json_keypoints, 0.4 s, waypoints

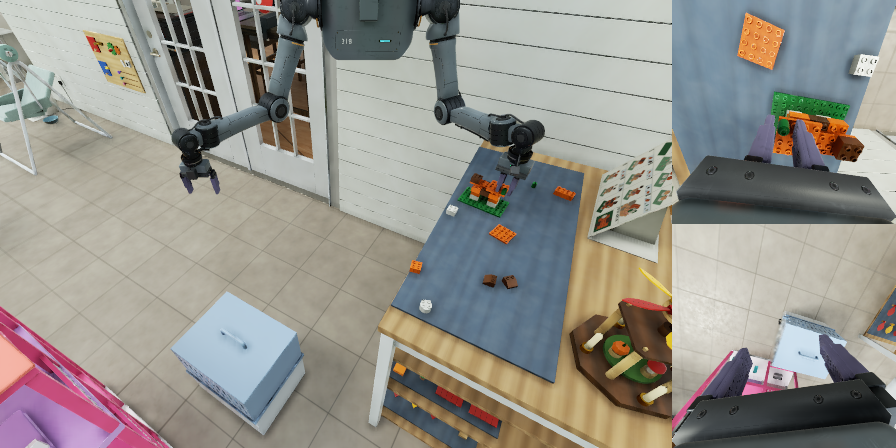R 415 -602 916, 0 0 -100, 0 100 0, 94. L 450 479 972, 0 0 -100, -57 -82 0, 27. Base. Camera 1385 -20 1698, -71 -6 -70, -6 100 -2
{"right": {"points": [415.0, -602.0, 1036.4, 415.0, -659.0, 916.4, 415.0, -545.0, 916.4]}, "left": {"points": [450.9, 478.7, 1092.3, 436.7, 459.3, 972.4, 463.9, 498.1, 972.3]}, "base": [0.0, 0.0, 0.000]}

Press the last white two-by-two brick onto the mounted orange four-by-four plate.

{"right": {"points": [415.0, -602.0, 1036.3, 415.0, -659.0, 916.3, 415.0, -545.0, 916.3]}, "left": {"points": [452.7, 462.5, 1121.7, 438.8, 443.1, 1001.7, 465.6, 482.1, 1001.6]}, "base": [0.1, -0.1, 0.000]}
